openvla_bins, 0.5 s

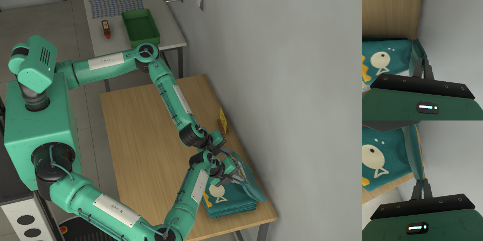R 217 222 1527, 69 37 62, 67 -64 -37, 7. L 183 128 1624, 70 36 62, 66 -65 -37, 6. Base. Camera 1438, -3 -72 -69

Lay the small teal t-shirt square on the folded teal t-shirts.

105 144 134 134 140 115 13 104 145 134 133 140 115 11 128 128 128
